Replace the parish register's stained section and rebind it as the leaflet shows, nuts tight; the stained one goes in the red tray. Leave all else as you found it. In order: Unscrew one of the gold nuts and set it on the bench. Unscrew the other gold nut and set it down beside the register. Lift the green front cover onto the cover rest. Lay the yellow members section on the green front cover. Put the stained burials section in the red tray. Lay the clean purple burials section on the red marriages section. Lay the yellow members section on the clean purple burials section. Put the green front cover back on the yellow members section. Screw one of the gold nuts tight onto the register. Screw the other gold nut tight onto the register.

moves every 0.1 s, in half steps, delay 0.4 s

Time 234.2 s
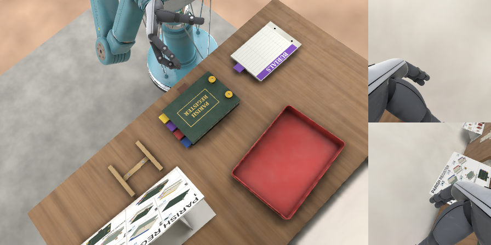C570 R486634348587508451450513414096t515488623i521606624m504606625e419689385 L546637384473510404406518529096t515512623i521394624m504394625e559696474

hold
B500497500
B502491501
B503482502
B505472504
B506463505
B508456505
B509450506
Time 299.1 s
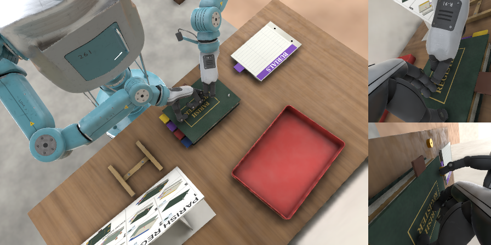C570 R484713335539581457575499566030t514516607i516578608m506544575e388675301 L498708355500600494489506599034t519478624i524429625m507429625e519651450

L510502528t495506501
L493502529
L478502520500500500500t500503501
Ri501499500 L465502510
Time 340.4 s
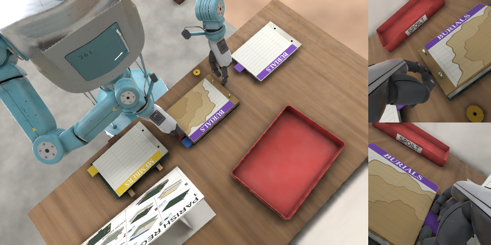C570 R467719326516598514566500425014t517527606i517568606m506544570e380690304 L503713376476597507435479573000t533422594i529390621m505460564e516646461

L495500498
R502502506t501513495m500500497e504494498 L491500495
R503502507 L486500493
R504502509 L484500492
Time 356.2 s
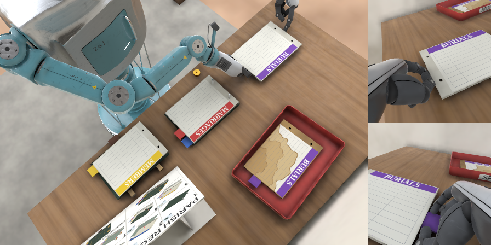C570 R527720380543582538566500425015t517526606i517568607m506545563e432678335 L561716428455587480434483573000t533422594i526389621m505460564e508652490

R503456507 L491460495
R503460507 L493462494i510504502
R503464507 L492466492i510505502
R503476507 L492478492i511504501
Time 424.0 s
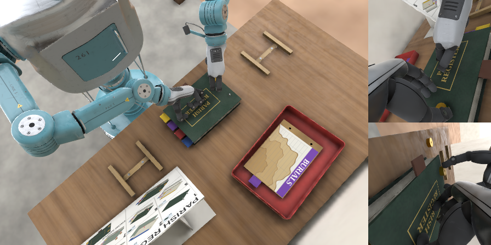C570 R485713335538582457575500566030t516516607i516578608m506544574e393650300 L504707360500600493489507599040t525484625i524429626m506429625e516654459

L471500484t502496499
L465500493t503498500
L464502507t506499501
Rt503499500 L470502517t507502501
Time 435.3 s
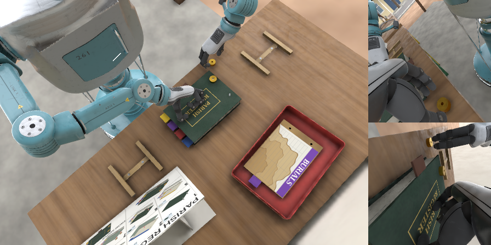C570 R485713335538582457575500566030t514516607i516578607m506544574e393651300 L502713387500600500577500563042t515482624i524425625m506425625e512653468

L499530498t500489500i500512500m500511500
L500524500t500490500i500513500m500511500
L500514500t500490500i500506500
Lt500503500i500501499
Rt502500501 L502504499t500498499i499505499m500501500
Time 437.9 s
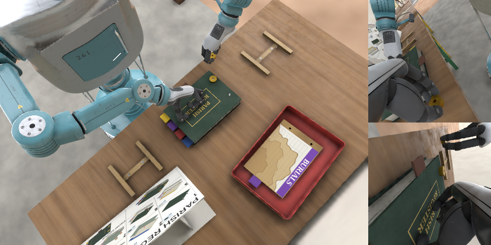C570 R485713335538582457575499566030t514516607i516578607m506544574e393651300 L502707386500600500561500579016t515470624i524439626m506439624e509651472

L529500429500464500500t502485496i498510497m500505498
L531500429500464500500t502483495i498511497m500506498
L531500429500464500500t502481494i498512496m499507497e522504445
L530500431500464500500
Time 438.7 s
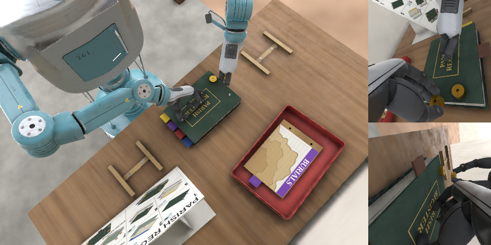C570 R485713335538582457575500566030t514516607i516578607m506544574e393651300 L513703361499600500513500599016t515470624i525439626m506440625e516654457

L507502482500490500500
Lt503488497i497509497m500504499
L502500499
hold
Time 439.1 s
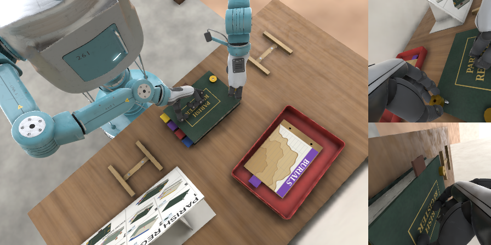C570 R485713335538582457575499566030t514516607i516578607m506544574e393651300 L518703349500600500492500600015t515470624i525439626m506440624e519655446

Rt503499501 L500502500
L493508503
L488514507
L488516507
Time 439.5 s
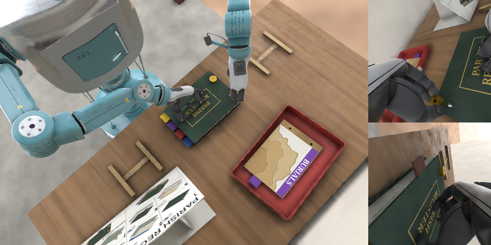C570 R485713335538582457575500566030t514516607i516578607m506544574e393651300 L518703348500600500489500599016t516470624i524439626m506440625e520655444

L491516504
hold
hold
Lt501487496
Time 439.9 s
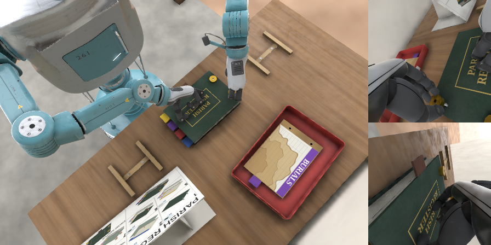C570 R485713335538582457575500566030t514516607i516578607m506544574e393651300 L516705349500600500489500599016t516470624i524439626m506440625e519655445

hold
L502502499
hold
L502504499
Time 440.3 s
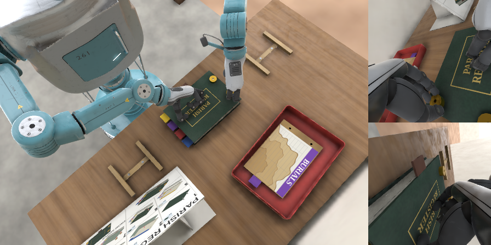C570 R485713335538582457575500566030t514516607i516578607m506544574e393651300 L515706349500600500489500599016t516470624i524439626m506440625e519656446

L502506499
L502508499
L500510500
L500510500
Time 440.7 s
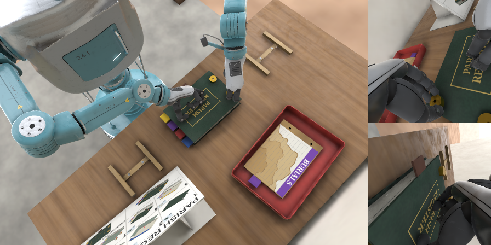C570 R485713335538582457575500566030t514516607i516578607m506544574e393651300 L516706349500600500489500599016t515470624i524439626m506440625e519656446

L502508499
L502504499t501486496i498511497m500505498
Lt501487496i498510497m500504498
Lt501485495i498511496m500505497
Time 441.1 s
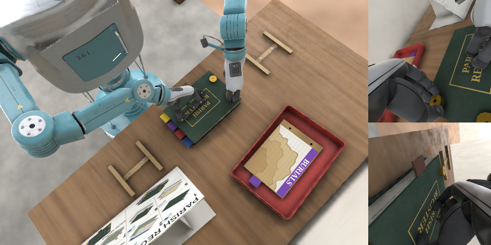C570 R485713335538582457575500566030t514516607i516578607m506544574e393651300 L515708349500600500489500599016t515470624i524438626m506440625e519656446

Lt501488496i499509497m500504498
L501502497t500496499i500503499m500501500
L498500496t500501500i500499500m500499500
L499498492493500499500t500501500i499498500m500498500
L502494488486502497500t500501500i499497500m500498500
Rt503498501 L516494482488502498500t501501499i500497500m500497500
L531498476t501502500i500493500m500493501
L531500470t500502499i500491499m500491500
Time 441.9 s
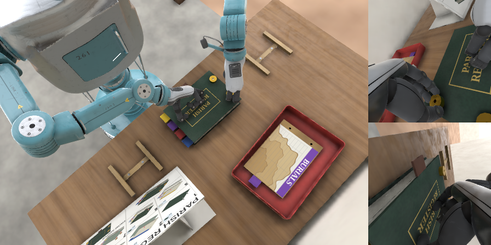C570 R485713335538582457575500566030t514516607i516578607m506544574e393651300 L515708349500600500489500599018t515472624i525438626m506440625e519656445

Rt503499501 L519500468i500493499
L500498470t500499499i500497500m501496500e504496472
L485498474t500499500
L471500482
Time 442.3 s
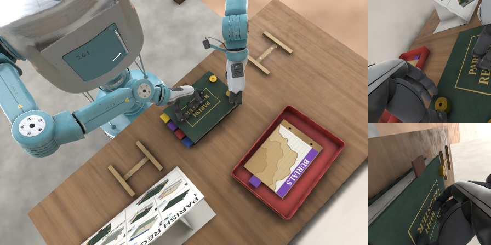C570 R485713335538582457575500566030t514516607i516578607m506544574e393651300 L518707346501600493490507599031t516481625i524435626m506436625e519657445

L459502491t503499501
L458502504t507500501
L463502516t511504501
L485502526t508506501
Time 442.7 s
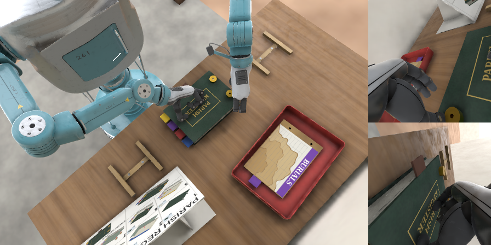C570 R485713335538582457575500566030t514516607i516578607m506544574e393651300 L519707340501600493490507599037t513481624i524428626m506429625e520657440

L501504528t503505501
L518502523t499500500
L531500517t497498500
L540500507t496497500
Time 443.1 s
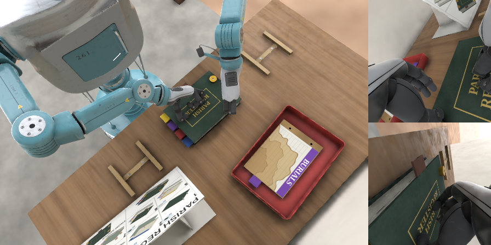C570 R485713335538582457575500566030t514516607i516578607m506544574e393651300 L512707340501600493490507599033t515476624i524428626m507429625e520657440

L543500495t493497500
L535502481t492493499
L518502471t495491499
L498500470t498494499
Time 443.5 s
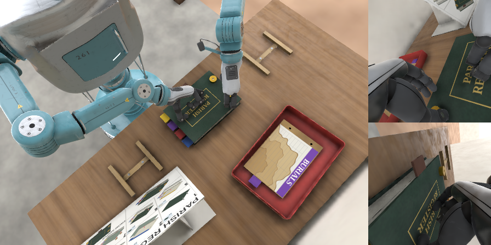C570 R485713335538582457575500566030t514516607i516578607m506544574e393651300 L514707346501600493490507599037t521480625i524428626m507429625e519657445

L485500474t501499500
L473500483t502502500
L464502491t503502500
L462502503t505503501
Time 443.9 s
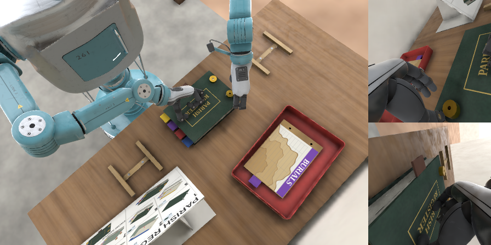C570 R485713335538582457575500566030t514516607i516578607m506544574e393651300 L520707343501600493490507599034t513477624i524428626m507429625e520657442

L468500516t506505501e500494515
L487502525e499490524
L503502527t501503500
L518502523t499500500
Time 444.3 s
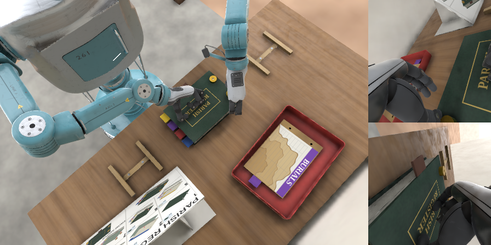C570 R485713335538582457575500566030t514516607i516578607m506544574e393651300 L516707339501600493490507599030t511474623i524428626m507429625e520658439

L531500517
L540502507t496500500
Rt502499501 L545502494t492500500
L538504482t490496499
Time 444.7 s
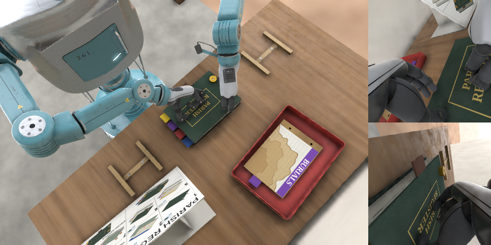C570 R485713335538582457575500566030t514516607i516578607m506544574e393651300 L512707344501600493490507599034t518478624i524428626m507429625e520657443

L521504472t492492499
L500502470t498495499
L485500474t502499500
L471500482
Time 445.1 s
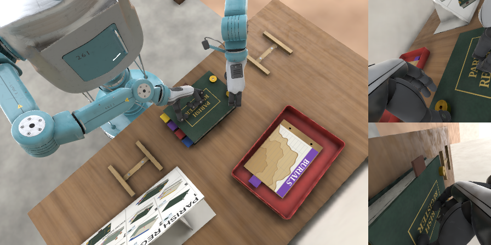C570 R485713335538582457575500566030t514516607i516578608m506544574e393651300 L518707346501600493489507599041t519484625i524428626m507429625e519656445

L464500491
L463502505t505502501
L468502516t506504501
L485504526t505505501
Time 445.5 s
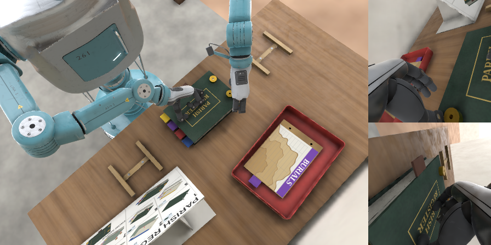C570 R485713335538582457575500566030t514516607i516578608m506544574e393651300 L519707340501600493490507599033t512477624i524428626m507429625e520657440

L503504527
L518500523t500501500
L531500517t497500500
L540502507
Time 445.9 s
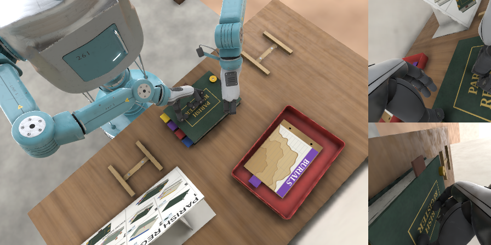C570 R485713335538582457575500566030t514516607i516578608m506544574e393651300 L512707340501600493490507599032t515475624i524428626m507429625e520657440

L543502495t493498500
Ri501501501 L537502480t491494499
L520502470t494492499
L500502470t498494499e504496472
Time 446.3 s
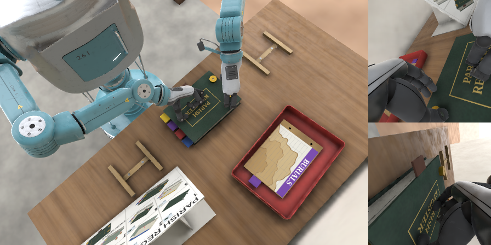C570 R485713335538582457575500566030t514516607i516578608m506544574e393651300 L514707346501600493490507599036t521479625i524428626m507429625e519657445

L485500474t502499500
L471500484t503501500
Ri500501501 L464502491
L463502505
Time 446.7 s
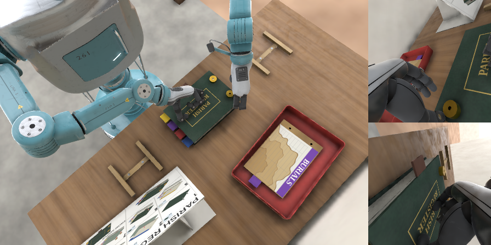C570 R485713335538582457575500566030t514516607i516578607m506544574e393651300 L520708343501600493490507599035t513478624i524428626m507429625e520657442

L468502518t505504501
L487502525t503504501
L501504528t502505501
L517502525t499501500
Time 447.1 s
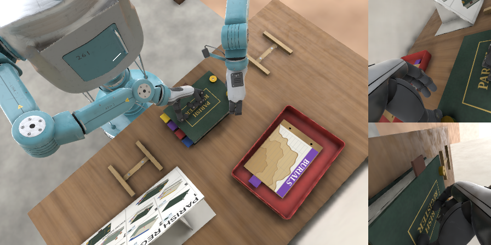C570 R485713335538582457575500566030t515516607i516578607m506544574e393651300 L516707339501600493490507599031t512474623i524428626m507429625e520657438

L529502523t498501500
Rt502498501 L525500513t496500500
hold
Lt494498500
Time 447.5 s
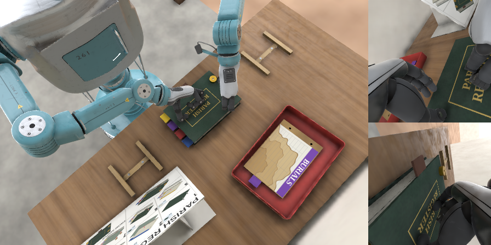C570 R485713335538582457575500566030t514516607i516578607m506544574e393651300 L511707344501600493490507599034t518477624i524428626m507429625e520657443

hold
Lt495497499
Lt496496499
L510502494t497495499
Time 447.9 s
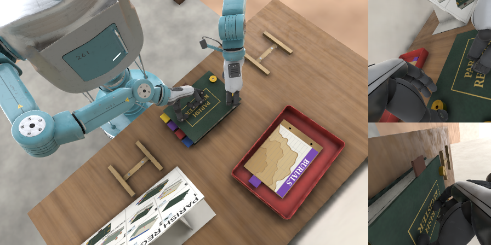C570 R485713335538582457575500566030t514516607i516578607m506544574e393651300 L515707347501600493490507599037t518480625i524428626m507429625e519656446

L526502489
L533502482t498494499
L528502473t500494499
L509500470t502498500
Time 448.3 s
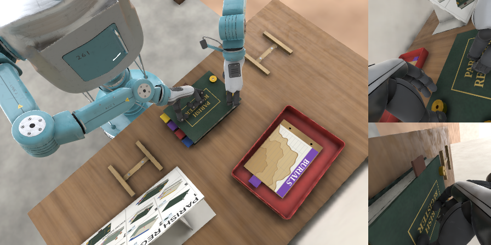C570 R485713335538582457575500566030t514516607i516578607m506544574e393651300 L515707347501600493490507599037t514480625i524428626m507429625e519656446

Ri500501502 L493500473t503501500
L479500476t502502501
L468502485
L462502497t502502500
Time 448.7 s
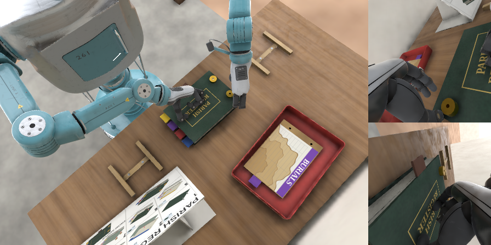C570 R485713335538582457575500566030t514516607i516578607m506544574e393651300 L520708344501600493490507599032t512476624i524428626m507429625e520657443

L463502509
Rt502499500 L474502520t505505501
L492504527
L510504528t501504501
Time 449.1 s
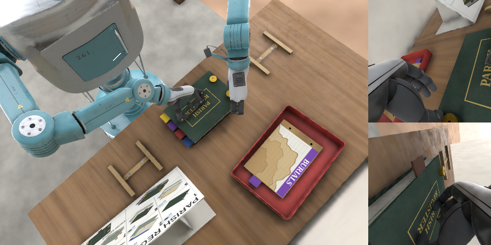C570 R485713335538582457575500566030t514516607i516577608m506544574e393651300 L517708339501600493490507599032t511475624i524428626m507429625e520658439

L525500522t499501500
Ri500502501 L536500513
L544502501t494500500e501490502
L540502487t492497499
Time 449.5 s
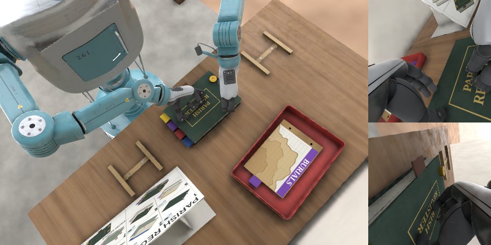C570 R485713335539582457575499566030t514516607i516578608m506544574e393651300 L511708343501600493490507599034t517478625i524428626m507429625e520658442

Rt503500500 L529500475t493493499
L511500469t496493499
L495500472t500497500
L480500478t502500500
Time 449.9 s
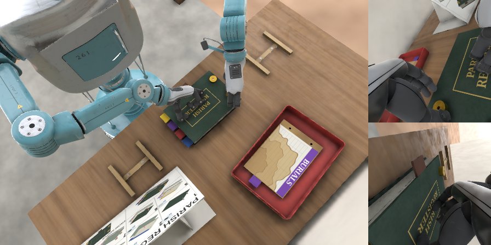C570 R485713335539581457575499566030t514516607i516578608m506544574e393651300 L517708346501600493490507599040t520484625i524428626m507429625e519656445

L468500485
Rt504499500 L464502496t503501500
Ri501501501 L463502509t506502501
L474502522t505504501
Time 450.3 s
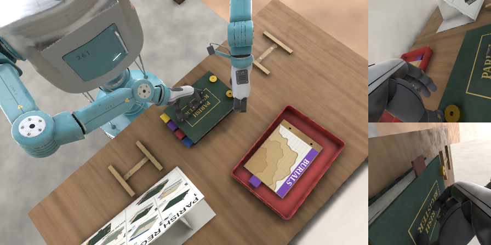C570 R485713335538582457575500566030t515516607i516578607m506544574e393651300 L520708341501600493490507599034t512477624i524428626m507429625e520657440

L492504527t503505501
Rt504499501 L509502527
Ri500500502 L525500522t499502500
L536502513t497501500
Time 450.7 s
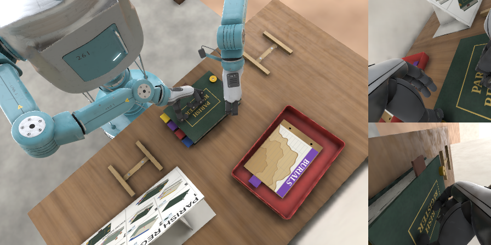C570 R485713335538582457575500566030t515516607i516579607m506544574e393651300 L513708340501600493490507599031t514475624i524428626m507429625e520657439

L545502503t494501500
Ri500500501 L543502488t491498500
L531502476t492493499
L509502470
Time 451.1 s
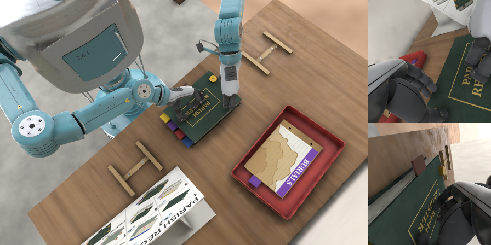C570 R485713335538582457575500566030t515516607i516579607m506544574e393651300 L513708345501600493490507599035t520478625i524428626m507429625e519657444

L493500473t501497499
Rt503499501 L479500476t502499500
L468500485t502500500
L462502497
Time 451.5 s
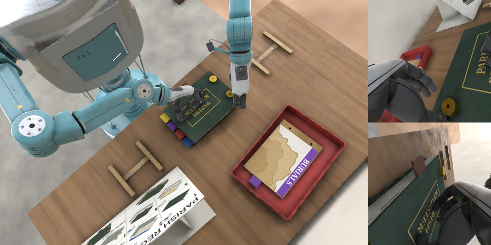C570 R485713335538582457575500566030t515516607i516578608m506544574e393651300 L520708344501600493490507599037t514480625i524428626m507429625e520657443

L463502509t506503501
L476502521
L494502526t503505501
L509502527e497492529
